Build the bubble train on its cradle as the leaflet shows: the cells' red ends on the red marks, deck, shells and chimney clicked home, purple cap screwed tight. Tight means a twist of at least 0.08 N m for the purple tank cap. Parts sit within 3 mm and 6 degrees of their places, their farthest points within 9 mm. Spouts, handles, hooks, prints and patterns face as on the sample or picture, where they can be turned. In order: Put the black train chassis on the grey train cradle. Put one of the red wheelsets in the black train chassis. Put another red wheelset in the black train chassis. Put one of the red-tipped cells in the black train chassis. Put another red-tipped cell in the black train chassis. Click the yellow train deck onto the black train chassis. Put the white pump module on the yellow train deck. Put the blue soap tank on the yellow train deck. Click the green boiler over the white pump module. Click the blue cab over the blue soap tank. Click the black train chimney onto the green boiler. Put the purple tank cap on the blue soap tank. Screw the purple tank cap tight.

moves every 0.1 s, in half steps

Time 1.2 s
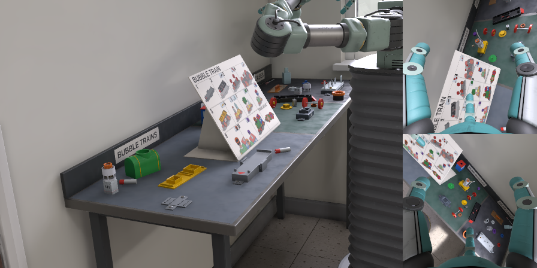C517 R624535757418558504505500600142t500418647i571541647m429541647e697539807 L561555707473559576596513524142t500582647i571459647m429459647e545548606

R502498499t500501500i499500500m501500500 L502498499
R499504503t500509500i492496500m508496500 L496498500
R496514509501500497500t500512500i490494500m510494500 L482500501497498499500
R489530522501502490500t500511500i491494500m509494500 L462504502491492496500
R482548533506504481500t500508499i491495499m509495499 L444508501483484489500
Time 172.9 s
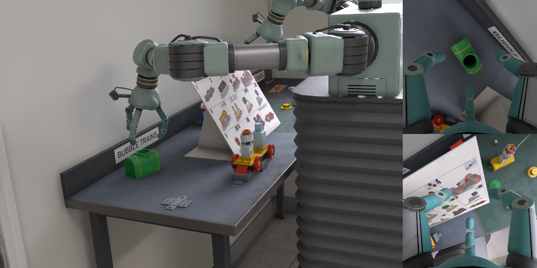C517 R547581718463589528593533518073t500455647i539523646m462523646e624539743 L448615620478597511434477572097t500557647i549471647m451472647e491551550

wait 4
R501496496
R500496494
hold
hold
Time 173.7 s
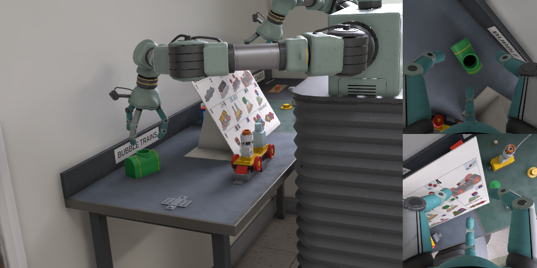C517 R547581717463589528593533518073t500455647i539523646m462523646e623539743 L448615620478597511434477572097t500557647i549471647m451472647e491551550

hold
hold
L501506498497500495500
L501516498493500488500
L501534498487500476500
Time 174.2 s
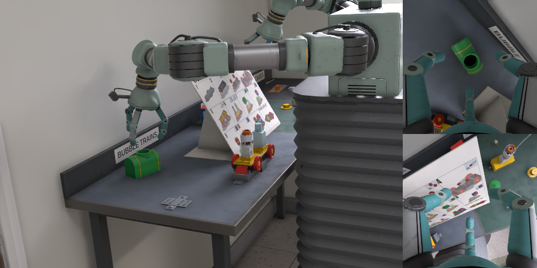C517 R547581717463589528593533518073t500455647i539523646m462523646e623539743 L448616620481598509433480572097t500557647i549471647m451472647e491552551

L501548498485500469500
L502562499485500469500
L502568499489500474500
L502568499
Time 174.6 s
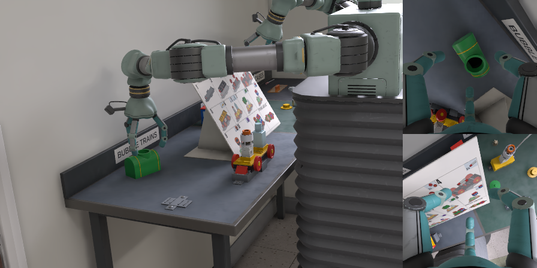C517 R546581717463589528593533518073t500455647i539523646m462523646e623539743 L448625620496600502432496573097t500557647i549471647m451472647e491555561

L503566497
L503554497
L503542497
hold
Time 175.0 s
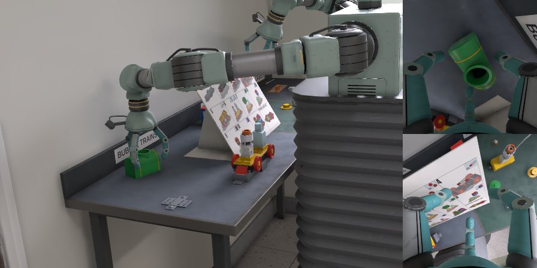C517 R546581717463589528593533518073t500455647i539523646m462523646e623539743 L449634620500600500432500573097t500557647i549471647m451472647e491561564

hold
L501502498
hold
hold
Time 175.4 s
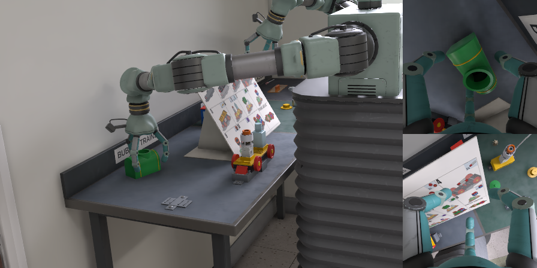C517 R546581717463589528593533518073t500455647i539523646m462523646e623539743 L449636620500600500432499573097t500557647i549471647m451472647e492562564

hold
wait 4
L501498498500502500500t500491500i493504500m507504500
L501500498t500487500i490506500m510506500
Li490506500m510506500
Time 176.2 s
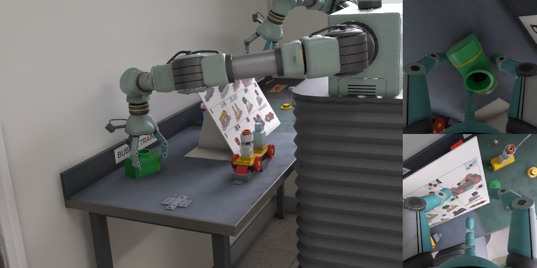C517 R546581717463589528593533518073t500455647i539523646m462523646e623539743 L448636620500600500432499573080t500547647i542475647m458476647e492562564

L503500497t500489500i490506500m510506500
Lt500496499i495503499m505503499
Lt500486496i482511495m518511495
Lt500474491i469519487m532519487
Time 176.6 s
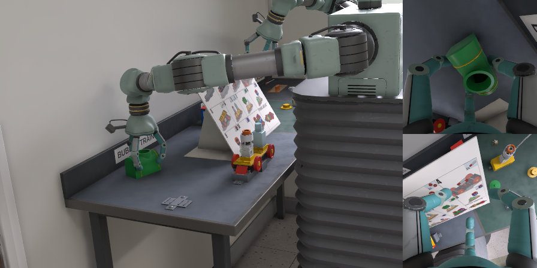C517 R546581717463589528593533518073t500455647i539523646m462523646e623539743 L449636620500600500432500573067t500542646i535478646m465479646e492562564

Lt500466488i463523481m536523482
Lt500466488i473522486m527522486
L501494498t500467489i485520492m516522491
L501484498t500473493i504518500m498519499
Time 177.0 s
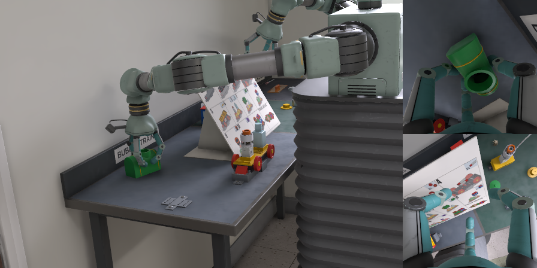C517 R546581717463589528593533518073t500455647i539523646m462523646e623539743 L449636619500600500432500573044t500542646i514481641m485481641e492563564

L503468497t500480495i513515502m488515502
L509444495501504504500t500484497i514510503m486511503
L517424495502512508500t500486498i514506503m486507503
L533414491507528517500t500488498i514504502m486504502
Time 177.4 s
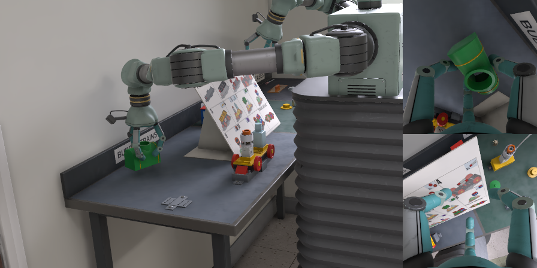C517 R546581717463589528593533518073t500455647i539523646m462523646e623539743 L449630619498600501434498575052t500544647i522481645m478482645e491558562

L549412489509544527500t500490498i511503501m489502501
L560420486509562535500t500491499i505502501m495502501
L568430484507572540500t500489498i500504499m500504499
L571442485503580543500t500484497i492508497m508508497
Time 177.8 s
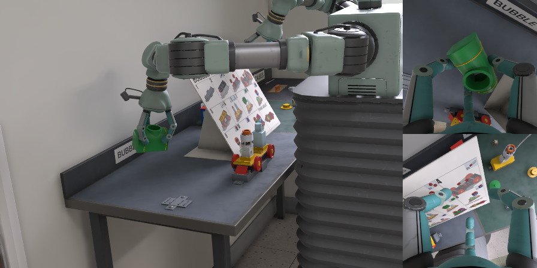C517 R547581717463589528593533518073t500455647i539523646m462523646e623539743 L458616618480598509464484592058t500543647i527480645m473480645e491550547

L573448485499582544500t500479495i487512494m513512494
L573452487493584543500t500480495i489511495m511512495
L575454486489584544500t500482496i492510497m508510497
L577458486484584540500t500484497i494509498m506509498
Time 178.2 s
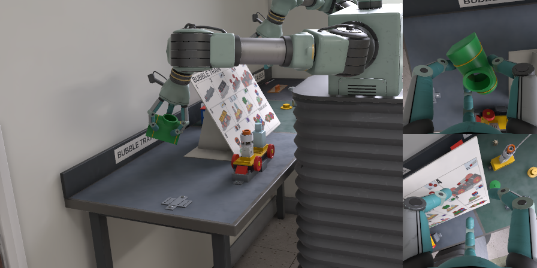C517 R546581717463589528593533518073t500455647i539523646m462523646e623539743 L468608616463591519513485598055t500542647i525480645m474480645e494544536

L579460485478584535500t500486497i496508498m504508498
L581460485472584528500i497507499m503507499
L581462485467584523500t500488498i498507499m502507499
L581462485464584520500e514438498
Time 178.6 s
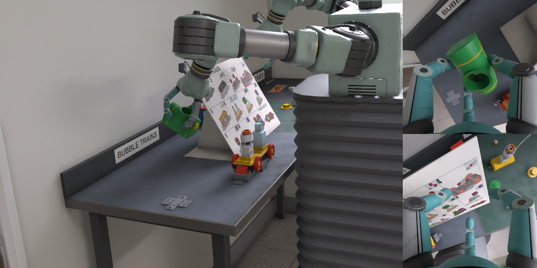C517 R546581717463589528593533518073t500455647i539523646m462523646e623539743 L480602614458588524556504583056t500542647i526479645m474479645e496537531

L581466485460584515500i499506499m502507499
L579466485458584507500t500489498m502506499
L579470485456584499500m501506499
L575472486456582489500
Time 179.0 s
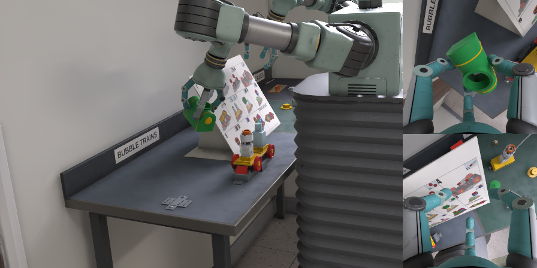C517 R546581717463589528593533518073t500455647i539523646m462523646e623539743 L493598612465591522586522546057t500542647i526479645m473479645e498527532

L575474486456582483500t500488498m502507499
L574476489459582478500
L575480488460584475500
L579484487464584474500
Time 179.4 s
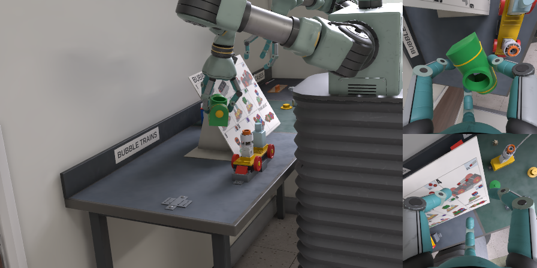C517 R546581717463589528593533518073t500455647i539523646m462523646e623539743 L505595610483598511599517499057t500542647i526479645m473479645e500519536

L587488485468584473500
L591498484475572478500
L589512484483558482500
L571524487491538488500
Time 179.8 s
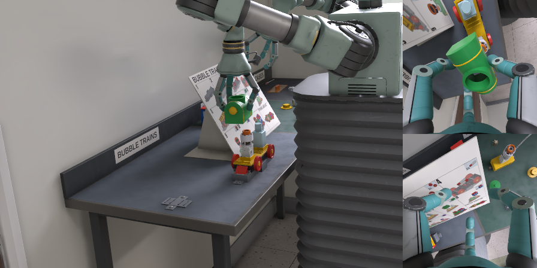C517 R547581717463589528593533518073t500455647i539523646m462523646e623539743 L519595607497600501592503461057t500542647i526479645m473479645e501516542

L547530491496522493500
L525526493
hold
hold
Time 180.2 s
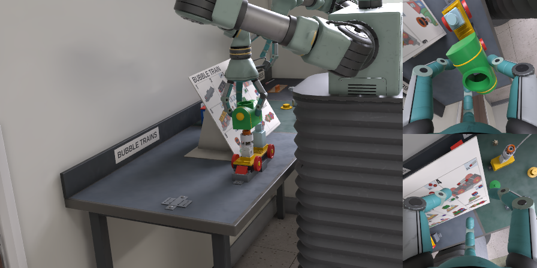C517 R546581717463589528593533518073t500455647i539523646m462523646e623539743 L523599607500600500589500455057t500542647i526479645m473479645e499518544

hold
hold
L502508499501502504500
L501520502505502509500
L501542502
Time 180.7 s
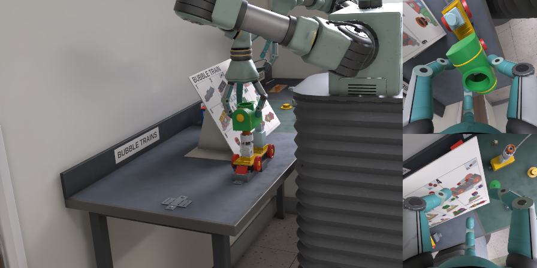C517 R547581717463589528593533518073t500455647i539523646m462523646e623539743 L523601607498600501589502455057t500542647i526479645m473479645e499519545

L500558500
L502572499
L501576498e483548527
L501568498
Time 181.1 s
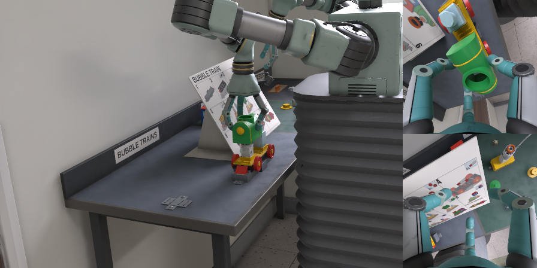C517 R546581717463589528593533518073t500455647i539523646m462523646e623539743 L523611607496600502589505454057t500542647i526479645m473479645e496525548

L501556498
L503542497
L503532497
L501526498
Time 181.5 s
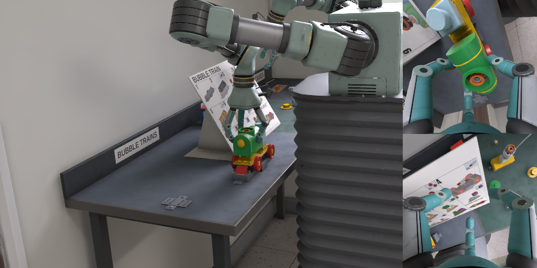C517 R546581717463589528593533518073t500455647i539523646m462523646e623539743 L523619607496600502589505454057t500542647i526479645m473479645e494530551

L501524498
L500522500
L501520498
hold
